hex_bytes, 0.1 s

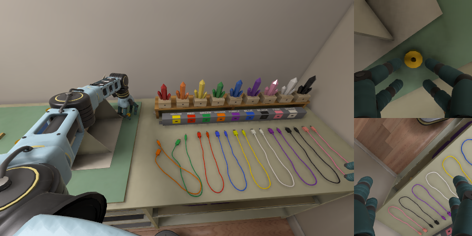R 473 329 104, 0 100 0, -76 0 65, 112, tips 19 -66 131, 19 66 131, -19 66 131, -19 -66 131. L -276 563 590, -1 100 0, 50 1 87, 32, tips 19 25 131, 19 -24 131, -19 -23 131, -19 23 131. Base. Head 27 45. Camera 603, 0 71 71, 100 0 0

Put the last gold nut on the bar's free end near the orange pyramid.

800800800800800800000800800800800800800800800800800800800803801820800800800B2D800800800800800800800800800800800800800800800800800
